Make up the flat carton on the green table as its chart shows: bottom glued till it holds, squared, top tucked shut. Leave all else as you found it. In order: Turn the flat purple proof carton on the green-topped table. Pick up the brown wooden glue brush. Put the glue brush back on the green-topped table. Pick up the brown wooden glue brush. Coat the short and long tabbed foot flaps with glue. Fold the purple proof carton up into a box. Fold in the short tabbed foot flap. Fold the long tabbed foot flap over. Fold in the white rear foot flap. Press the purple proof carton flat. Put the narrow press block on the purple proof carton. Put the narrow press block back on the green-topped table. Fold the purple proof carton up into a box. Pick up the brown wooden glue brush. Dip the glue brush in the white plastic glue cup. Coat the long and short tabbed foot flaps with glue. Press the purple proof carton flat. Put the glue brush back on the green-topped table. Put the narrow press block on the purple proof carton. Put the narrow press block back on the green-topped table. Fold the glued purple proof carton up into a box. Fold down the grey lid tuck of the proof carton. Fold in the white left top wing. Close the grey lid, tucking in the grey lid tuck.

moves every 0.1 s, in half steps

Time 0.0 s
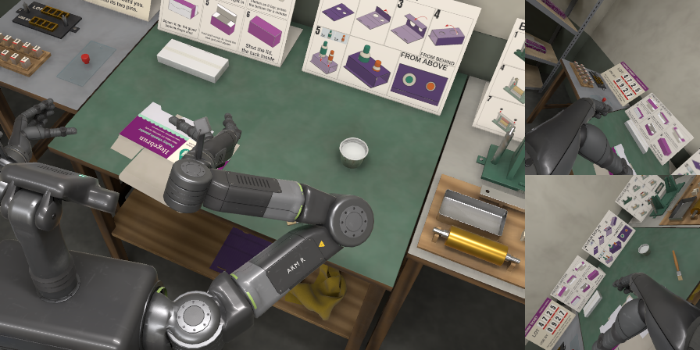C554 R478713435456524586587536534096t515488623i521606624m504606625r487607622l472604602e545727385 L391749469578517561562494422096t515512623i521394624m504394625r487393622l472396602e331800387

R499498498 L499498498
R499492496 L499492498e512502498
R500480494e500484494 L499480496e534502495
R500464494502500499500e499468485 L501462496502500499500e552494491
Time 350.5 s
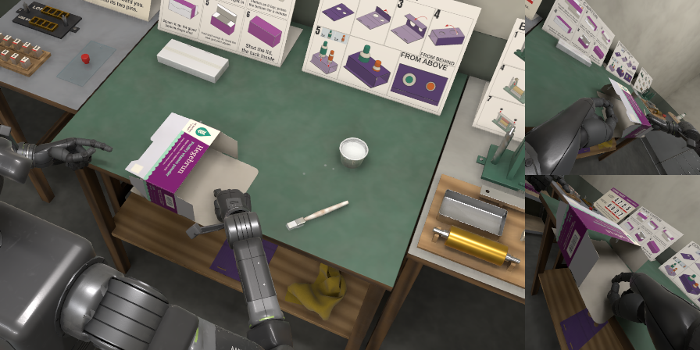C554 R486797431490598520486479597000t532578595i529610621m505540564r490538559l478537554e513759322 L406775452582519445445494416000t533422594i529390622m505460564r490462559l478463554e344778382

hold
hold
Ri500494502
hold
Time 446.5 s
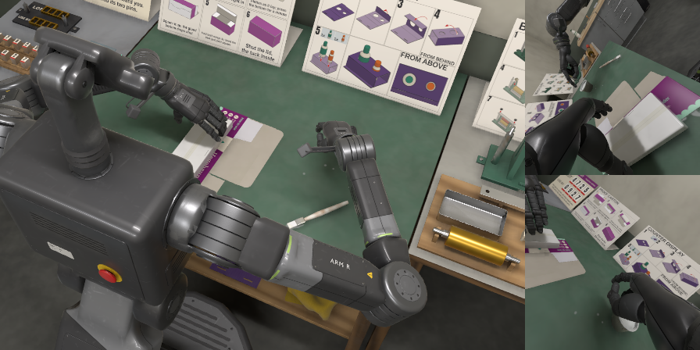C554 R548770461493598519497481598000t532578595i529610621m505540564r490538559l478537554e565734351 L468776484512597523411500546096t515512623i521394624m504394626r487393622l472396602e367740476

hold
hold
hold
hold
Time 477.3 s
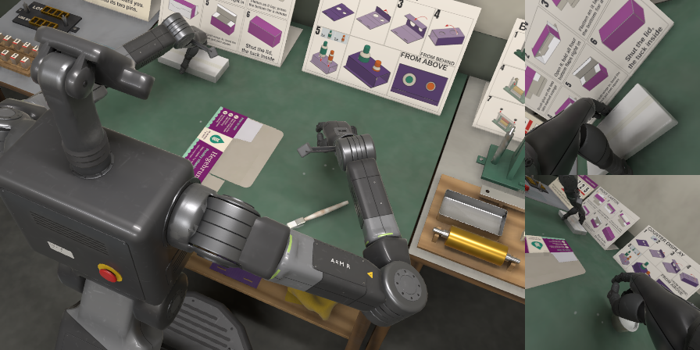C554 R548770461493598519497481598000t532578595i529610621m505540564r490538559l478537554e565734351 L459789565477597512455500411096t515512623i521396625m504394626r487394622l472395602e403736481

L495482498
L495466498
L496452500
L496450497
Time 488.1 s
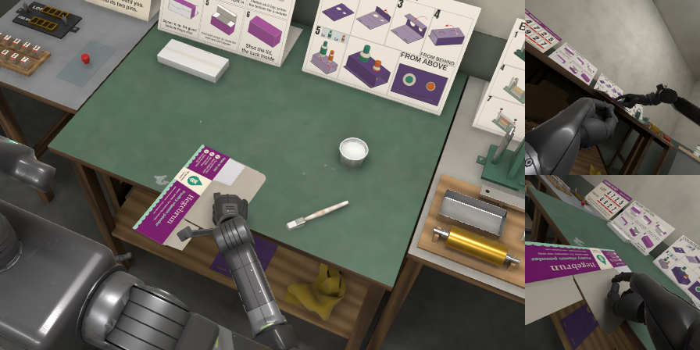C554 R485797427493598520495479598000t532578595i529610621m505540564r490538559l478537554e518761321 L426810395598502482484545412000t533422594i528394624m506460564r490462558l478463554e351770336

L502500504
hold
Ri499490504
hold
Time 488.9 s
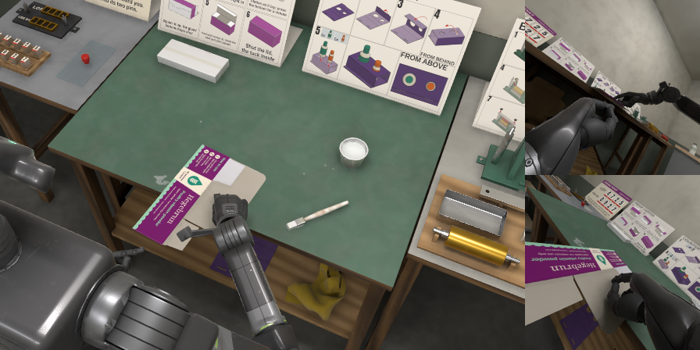C554 R485797427493598521495479598000t532578595i529610622m505540564r490538559l478537554e518761321 L435810400598501478480545413000t533422594i528394624m506460564r490462558l478463554e354773340

L557494537500504500500e511518541
Ri500492502 L548492533e505514535
L540488528e507508525
L524484518
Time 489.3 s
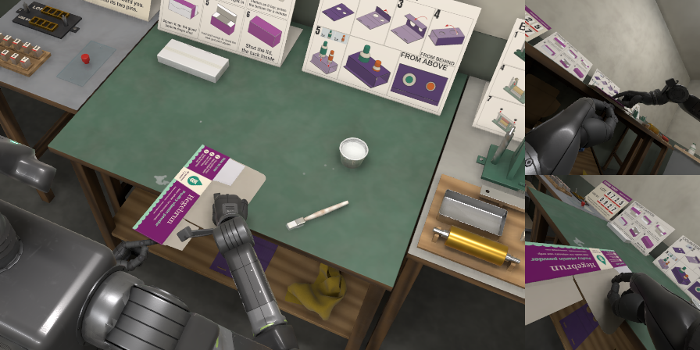C554 R485797427493598521495479598000t532578595i529610622m505540564r490538559l478537554e518761321 L444808405597501477479546413000t533422594i528394624m506460564r490462558l478463554e356776348

Ri500491502 L508482507499500503500
L498480501496498506500
Ri499491502 L496476497493498508500
L496474497492498511500
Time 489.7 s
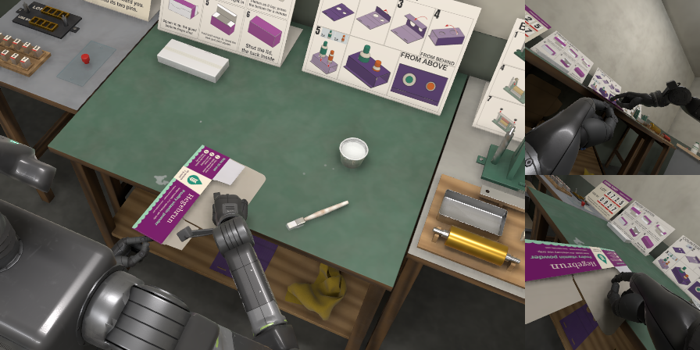C554 R485797427493598520495479598000t532578595i529609621m505540564r490538559l478537554e518761321 L444805405597504478478542412000t533422594i528394624m506460564r490462558l478463554e354775345

L497474499493498512500i501496497
L498472501493498512500i501495497
L498472501491498513500i501495496
R500508500 L499472503490496511500i501494496
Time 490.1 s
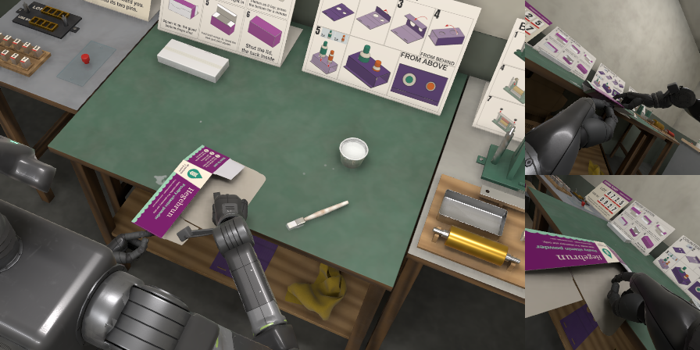C554 R485797427493598520495479598000t532578595i529609621m505540564r490538559l478537554e518761321 L444800405597511478476535410000t533422594i529392623m506460564r490462558l478463554e348773342

L499474503490496511500i501496496
L502474504490496511500i501497496
Ri499493503 L503474505491496513500
L503472505491496513500i501496497
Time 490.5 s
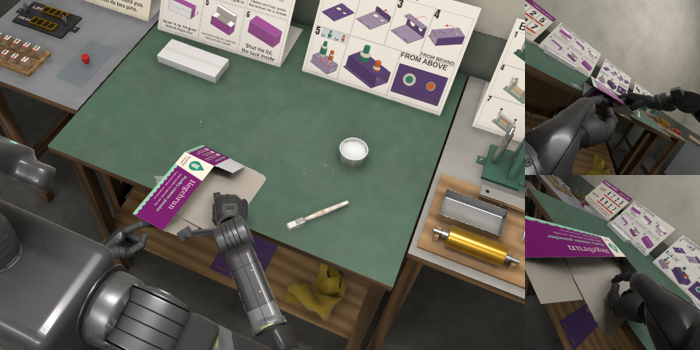C554 R485797427493598520495479598000t532578595i529609621m505540564r490538559l478537554e518761321 L444795406596518480476527407000t533422594i529389618m506460564r490462558l478463554e342771341

L501474506491496513500i500499500
L503474507491498513500
L503478507492496511500i499502502
L501486506
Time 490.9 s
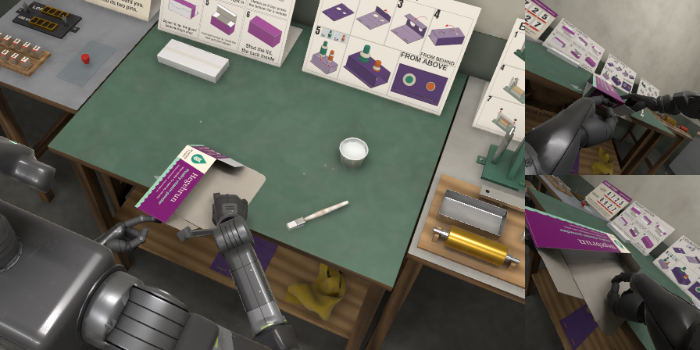C554 R485797427493598521495479598000t532578595i529609622m505540564r490538559l478537554e518761321 L444791406595524481476520405000t533422594i529389619m506460564r490462558l478463554e333769348

L500494504i500501501
Ri499494502 Li500501502
Li500502502
Li500501501
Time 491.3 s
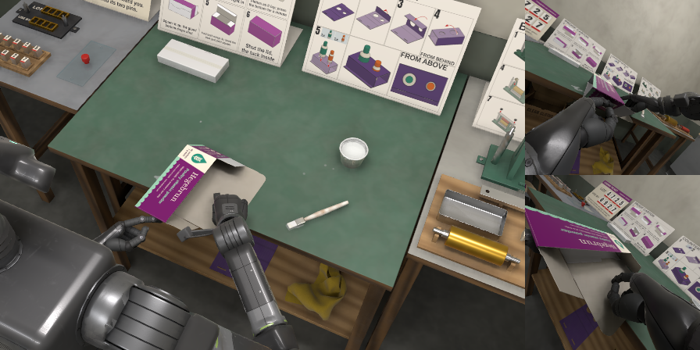C554 R485797427493598521495479598000t532578595i528609622m505540564r490538559l478537554e518761321 L444791407595524481476520405000t533422594i529390621m506460564r490462558l478463554e332769349

hold
Ri500494502
Ri500495502
hold
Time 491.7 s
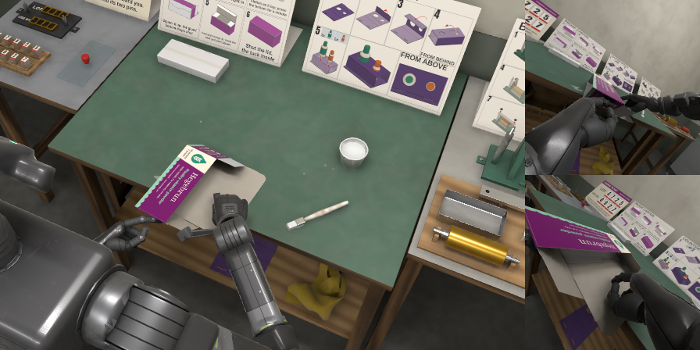C554 R485797427493598521495479598000t532578595i529609622m505540564r490538559l478537554e518761321 L444791407595524481476520405000t533422594i528390621m506460564r490462558l478463554e332769349

hold
hold
hold
Ri500495501
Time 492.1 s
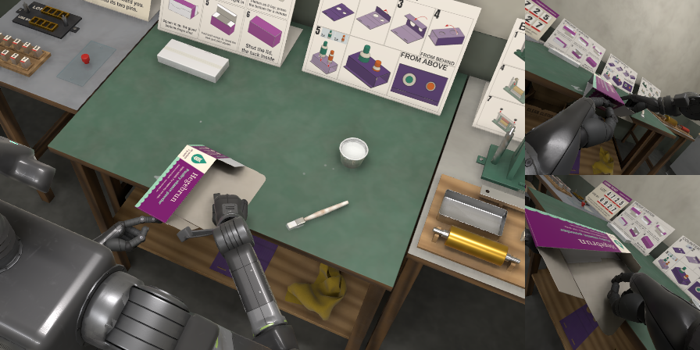C554 R485797427493598521495479598000t532578595i529609622m505540564r490538559l478537554e518761321 L444791407595524481476520405000t533422594i528390621m506460564r490462558l478463554e332769349

hold
hold
hold
Ri499495502
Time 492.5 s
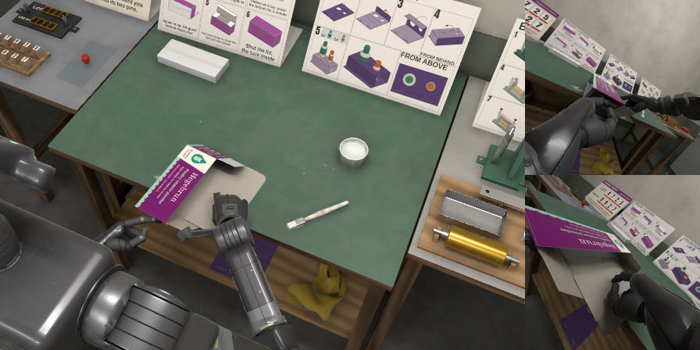C554 R485797427493598520495479598000t532578595i529610621m505540564r490538559l478537554e518761321 L444791407595524481476520405000t533422594i528390621m506460564r490462558l478463554e332769349

hold
hold
hold
L507488506496500506500
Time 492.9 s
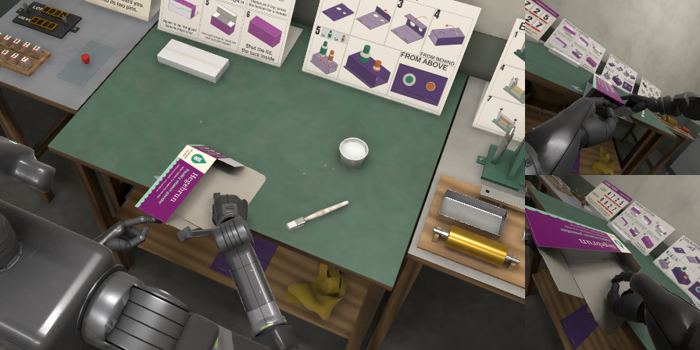C554 R485797427493598520495479598000t532578595i529610621m505540564r490538559l478537554e518761321 L444791407595524481476520405000t533422594i528390621m506460564r490462558l478463554e332769349

L511478508492498511500
L513466514490496511500
L507472514488494512500e449474665
L505476515489494514500e470472649
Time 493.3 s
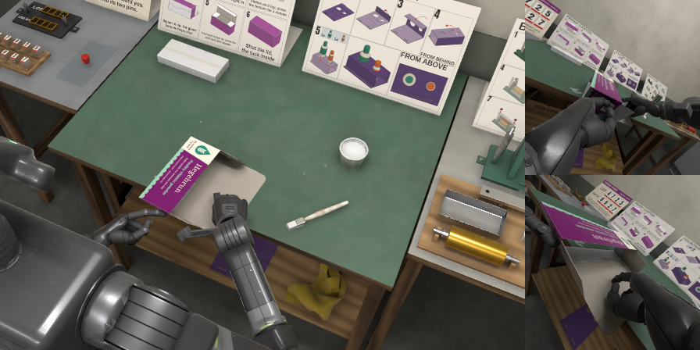C554 R485797427493598520495479598000t532578595i529610621m505540564r490538559l478537554e518761321 L446786408593530482478511403000t533422594i528391621m506460564r490462558l478463554e322767373

L505482515490494516500e489476618
L509482515490494516500
L512482516488494517500
Ri500495502 L512482516487494515500
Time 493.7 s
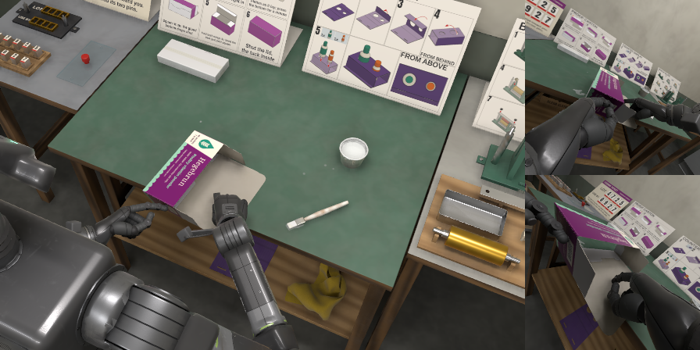C554 R485797427493598521495479598000t532578595i528610621m505540564r490538559l478537554e518761321 L448783411591539483481502402000t533422594i528391621m506460564r490462558l478463554e321764392

R500508500 L515482517489494514500
L515482517489494514500
L515484517491494513500
L510490511493496510500
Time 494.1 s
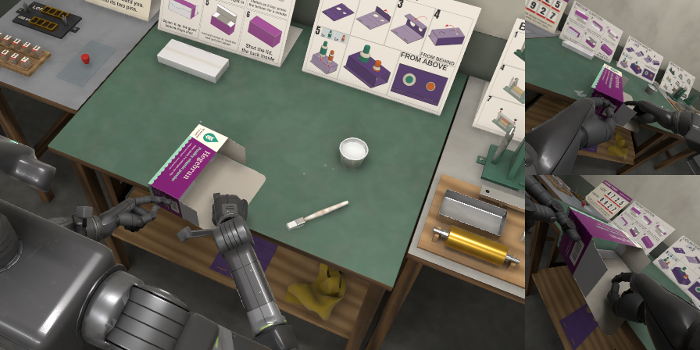C554 R485797427493598521495479598000t532578595i529610621m505540564r490538559l478537554e518761321 L450780414588545484485494401000t533422594i528390621m506460564r490462558l478463554e326763400

L505496506
L501498502498500501500
hold
hold
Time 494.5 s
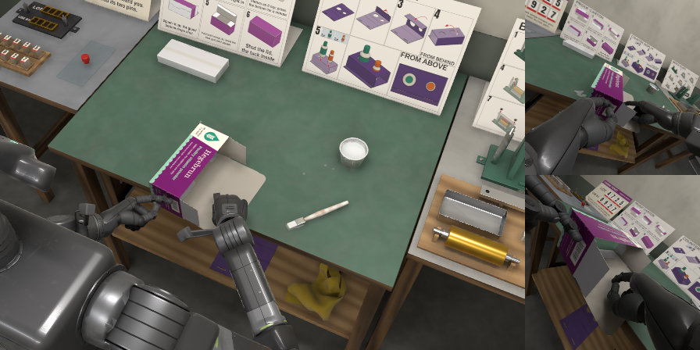C554 R485797427493598521495479598000t532578595i529610621m505540564r490538559l478537554e518761321 L450780414587546484486493401000t533422594i529390621m506460564r490462558l478463554e327763402

Ri500495502 L485500492
L466500483
L438500494
L415500518
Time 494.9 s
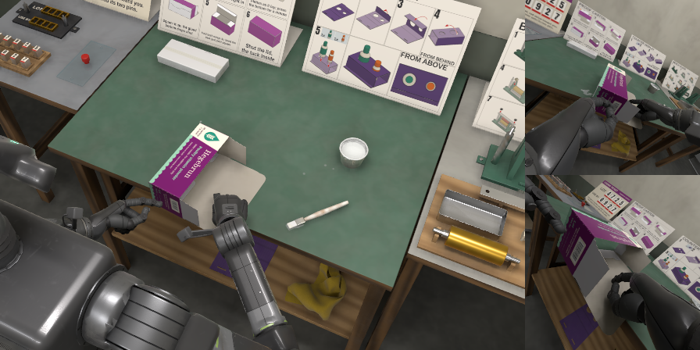C554 R485797427493598521495479598000t532578595i529610622m505540564r490538559l478537554e518761321 L442780413587546484486493401000t533422594i529390621m506460564r490462558l478463554e321760400

L400502540
L397502553
L403500567
L414496580
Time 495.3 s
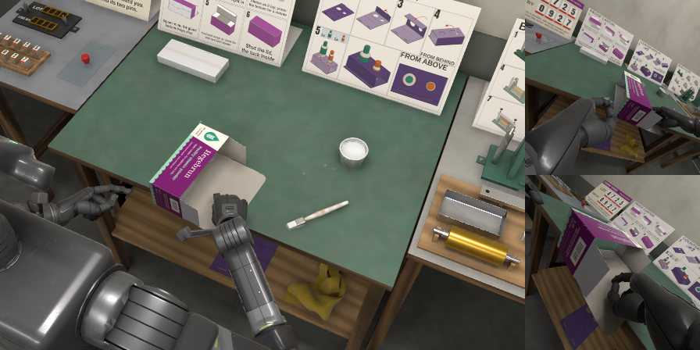C554 R485797427493598521495479598000t532578595i529610622m505540564r490538559l478537554e518761321 L423780423587546484486493401000t533422594i529390621m506460564r490462558l478463554e304742401

L439490595
Ri500496501 L463482610
L486478617e507448557
L496476614e514452562
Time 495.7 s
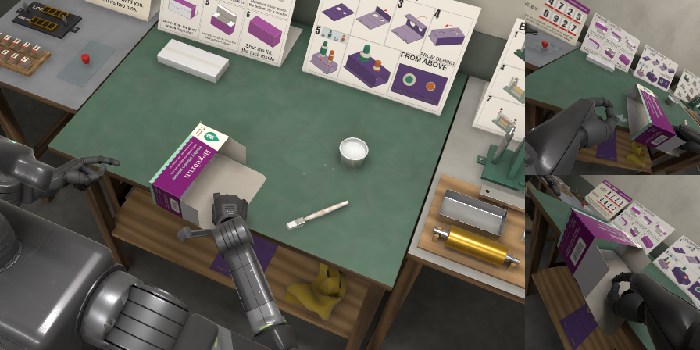C554 R485797427493598520495479598000t532578595i529610621m505540564r490538559l478537554e518761321 L416777443587546484485493401000t533422594i529390621m506460564r490462558l478463554e300729408

L501482577e511468543
L501492535e507486519
hold
Ri501496501
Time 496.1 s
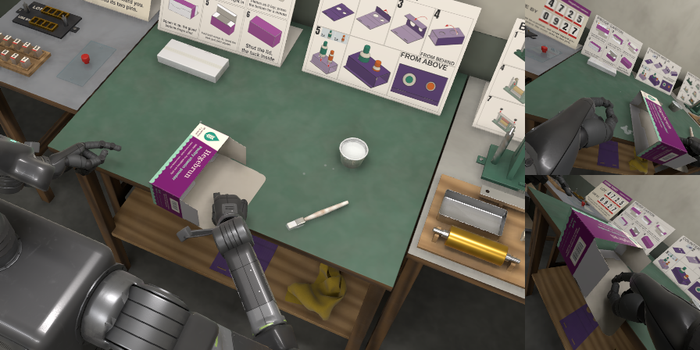C554 R485797427493598521495479598000t532578595i529610621m505540564r490538559l478537554e518761321 L416775450587546484486492401000t533422594i529390621m506460564r490462558l478463554e301725414

hold
hold
Ri500495502
L504500500
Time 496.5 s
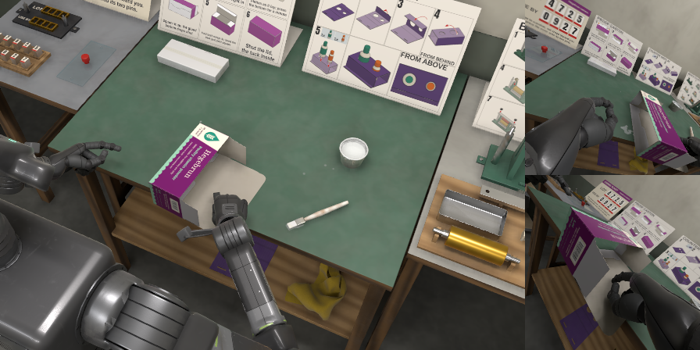C554 R485797427493598520495479598000t532578595i529610621m505540564r490538559l478537554e518761321 L416775450587546484486493401000t533422594i529390621m506460564r490462558l478463554e301725414

hold
hold
hold
hold
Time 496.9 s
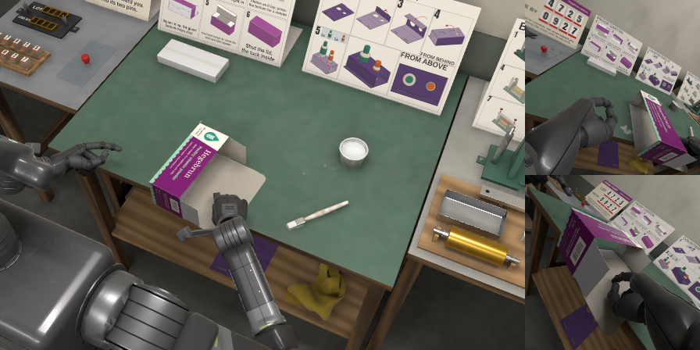C554 R485797427493598520495479598000t532578595i529610621m505540564r490538559l478537554e518761321 L417775450587546484486493401000t533422594i529390621m506460564r490462558l478463554e301725414

L507496501501502497500
L518486500504506494500
L533472500505510487500
L547454500509516481500
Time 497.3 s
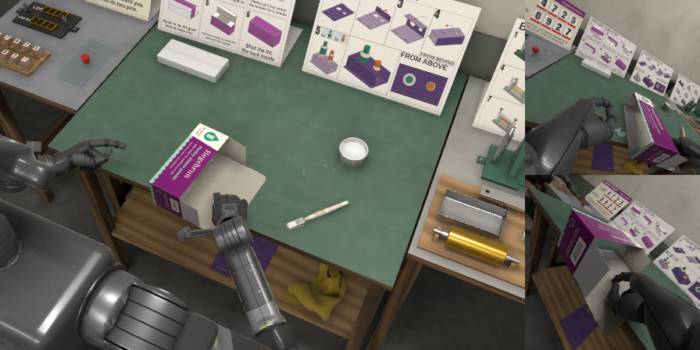C554 R485797427493598520495479598000t532578595i529610621m505540564r490538559l478537554e518761321 L421772450589541481481496402000t533422594i529390621m506460564r490462558l478463554e302727414

L559438499511522473500
L564426499514526469500
L563418497518530467500
L556414496520532466500
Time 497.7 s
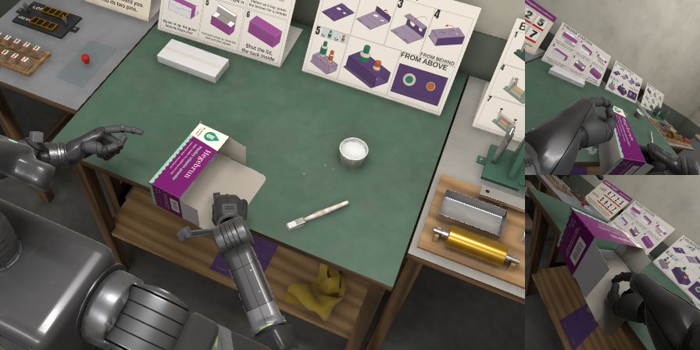C554 R485797427493598520495479598000t532578595i529610621m505540564r490538559l478537554e518761321 L432757449591526468464511407000t533422594i529390621m506460564r490462558l478463554e307736414

L544416495522532467500e547576487
Ri500496502 L530426499522530472500e554580479
L515442504521528479500e560582472
L501458511518524487500e565582465
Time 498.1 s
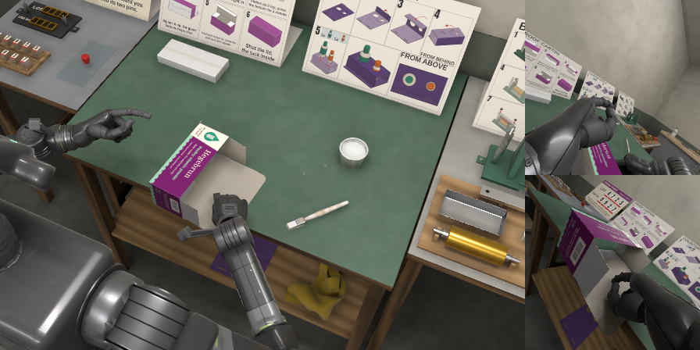C554 R485797427493598521495479598000t532578595i529610622m505540564r490538559l478537554e518761321 L437743448587516453450531419000t533422594i529390621m506460564r490462558l478463554e317750411

L486484518515518495500e567580460
L472508524508514503500e569574454
Ri500495502 L460530528502508508500e572568451
L451550527493504514500e570560447
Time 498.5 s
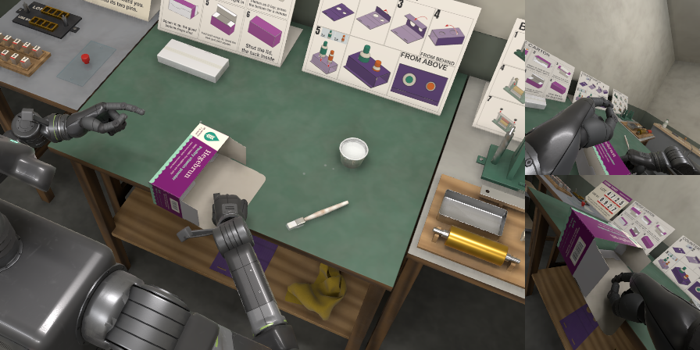C554 R485797427493598521495479598000t532578595i529610622m505540564r490538559l478537554e518761321 L431746452583520447444534425000t533422594i529390621m506460564r490462558l478463554e330764403

L445566524486500518500e566552447
Ri500496502 L441576516481500520500e565544450
L442584507474498521500e560538450
Ri500497501 L446582497472498520500e554528455
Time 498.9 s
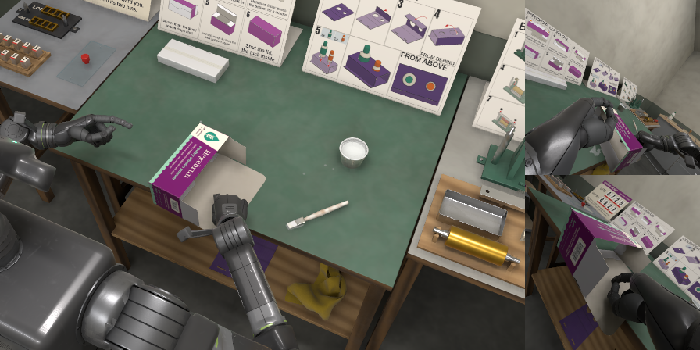C554 R485797427493598521495479598000t532578595i529610622m505540564r490538559l478537554e518761321 L420760454581523445442516420000t533422594i529390621m506460564r490462558l478463554e342773392

L449578491470498516500e547522458
L457568485473500513500e539516466
L468556484478500510500e530512475
Ri500496501 L478538486484502508500e521508484
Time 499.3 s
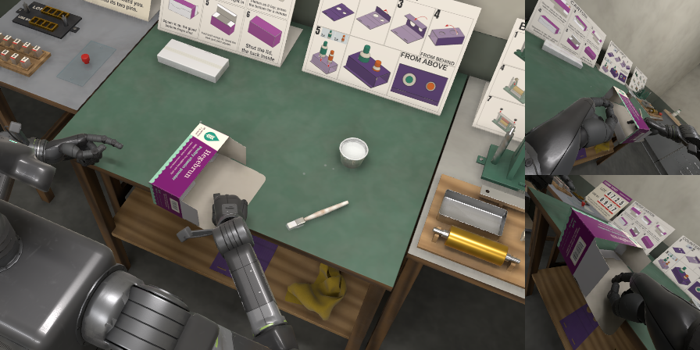C554 R485797427493598521495479598000t532578595i529610621m505540564r490538559l478537554e518761321 L412773451579520443442497419000t533422594i529390621m506460564r490462558l478463554e350777385

L488522493489502505500e513504490
L495508498
Ri500495502
hold
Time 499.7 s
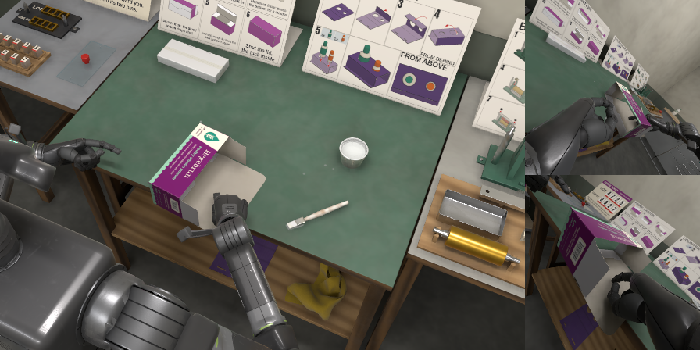C554 R485797427493598520495479598000t532578595i529610621m505540564r490538559l478537554e518761321 L410775451579519441441494419000t533422594i529390621m506460564r490462558l478463554e352778384

hold
hold
L501500502
hold
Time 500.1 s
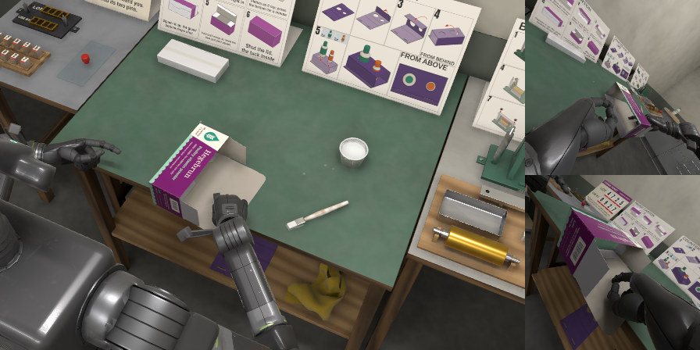C554 R485797427493598521495479598000t532578595i529610621m505540564r490538559l478537554e518761321 L411775451579519441441494419000t533422594i529390621m506460564r490462558l478463554e352777384

L499498503
L499498503
hold
hold
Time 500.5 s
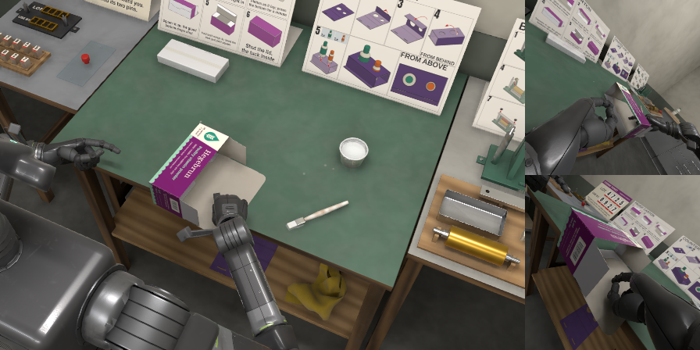C554 R485797427493598521495479598000t532578595i529610621m505540564r490538559l478537554e518761321 L410775451579519441441494419000t533422594i529390621m506460564r490462558l478463554e351777384

R498500501 L501510469e478500466
R499490503 L503518435e464500433
R507464501 L506526409e451496410
R518438496 L516522411e462494414
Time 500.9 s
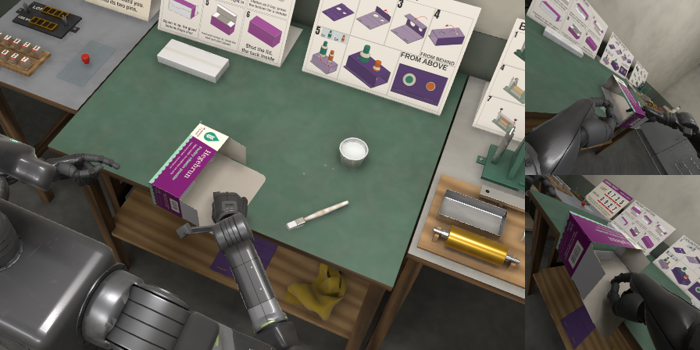C554 R485793427493598519495481598000t532578595i529606623m505540564r490538559l478537554e519760322 L411778439579520441441494419000t533422594i529390621m506460564r490462558l478463554e346777374

R534412497i500501499e544458510 L532520417e465490426
R536404501498502501500i500503499e544456519 L551514425e480490439
R504406522497506504500i500504499e520478552 L565510436500500500500e481490456
R459420545495510504500 L568506448e495496469
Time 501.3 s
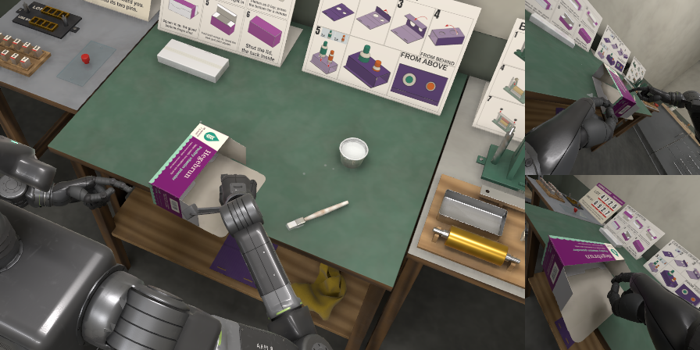C554 R489776429492598518498481598000t532578595i529609622m505540564r490538559l478537554e526754326 L421781425579519441441494419000t533422594i529390621m506460564r490462558l478463554e341776362

R425428562494510505500 L546504467e498498481
R419438567493510503500
R438474565495508503500
R459512559
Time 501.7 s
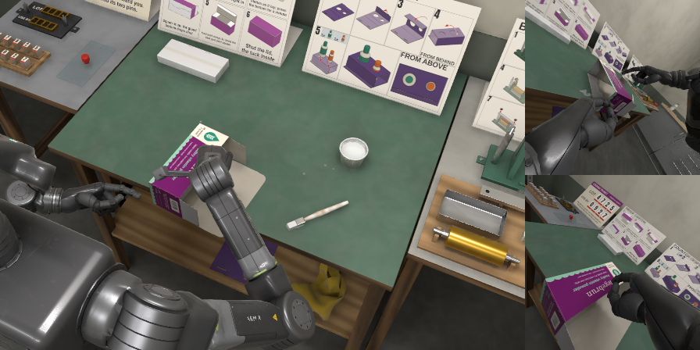C554 R475767441491598515504486599000t532578595i529610622m505540564r490538559l478537554e518757348 L425781422579519441441494419000t533422594i529390621m506460564r490462558l478463554e341775360

R485536538
R496534515
R502526499
R503516492
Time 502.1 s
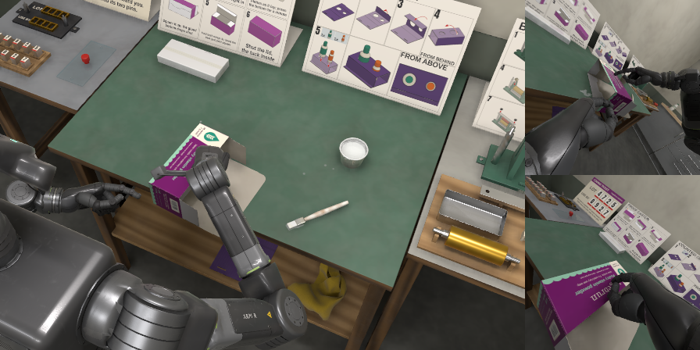C554 R474773444491598515504485599000t532578595i529610622m505540564r490538559l478537554e514759350 L425781422579519441441494419000t533422594i529390621m506460564r490462558l478463554e341775360

R502512490i500501499
R502512490
R504510494
Ri499496502
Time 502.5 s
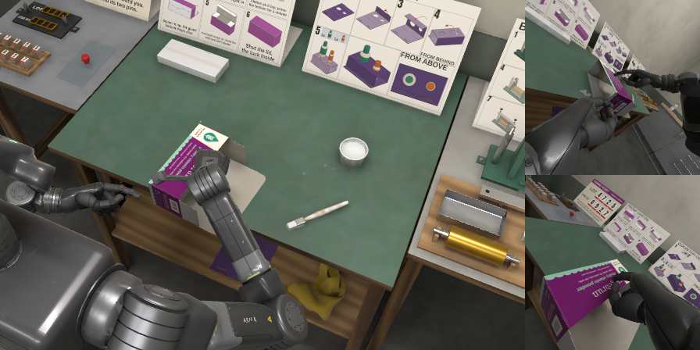C554 R474774442491598516504484599000t532578595i530615619m505540564r490538559l478537554e515760347 L425781422579519441441494419000t533422594i529390621m506460564r490462558l478463554e341775360

Ri499495502
R502504499i498494502
Ri498493503
hold
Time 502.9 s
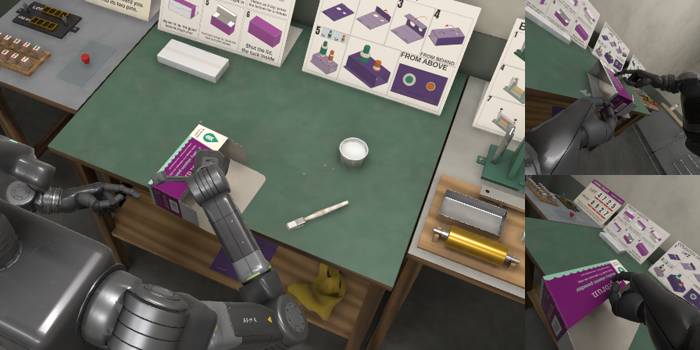C554 R474774442491598516504484599000t532578595i530613620m505540564r490538559l478537554e515760347 L425781422579519441441494419000t533422594i529390621m506460564r490462558l478463554e341775360

Ri497493503
Ri497492503
R505506502i497492503
Ri497492503
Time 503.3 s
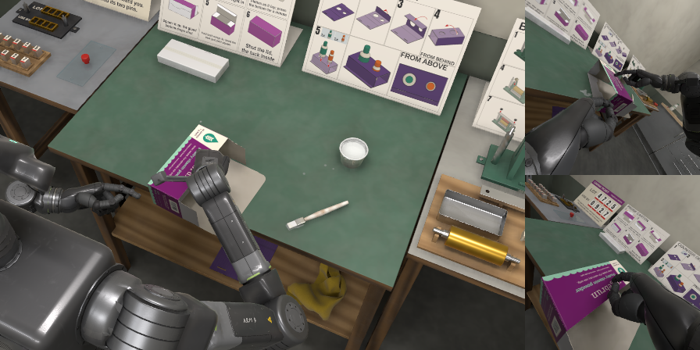C554 R474774443491598517504484599000t532578595i530612621m505540564r490538559l478537554e515760347 L425781422579519441441494419000t533422594i529390621m506460564r490462558l478463554e341775360

Ri497492503
Ri497492503 L503500501
R504508500i496492503
Ri496492503
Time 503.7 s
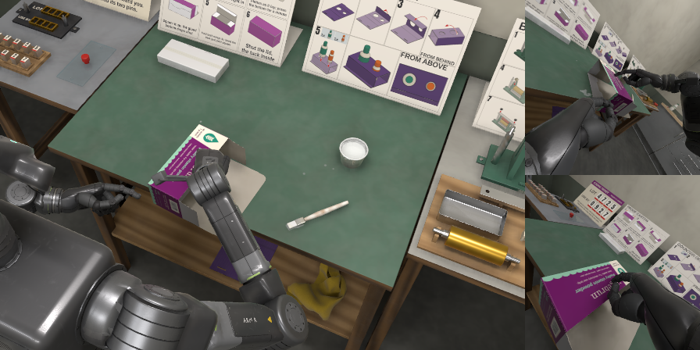C554 R474774443491598517504483599000t532578595i529611621m505540564r490538559l478537554e515759347 L425781422579519441441494419000t533422594i529390621m506460564r490462558l478463554e341775360

R504508500
R504508500496502500500i497491502 L497502508510500498500
L491508518526502494500
L486512526538504491500
